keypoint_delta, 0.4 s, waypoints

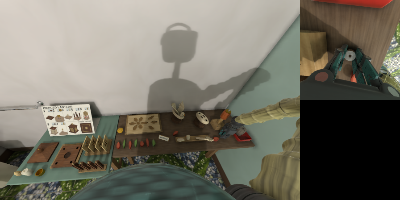R 685 895 457, 0 100 1, -13 1 -99, 26. Camera 917, 0 69 73, 100 0 0

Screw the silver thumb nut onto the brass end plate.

R490342516497500491504500508
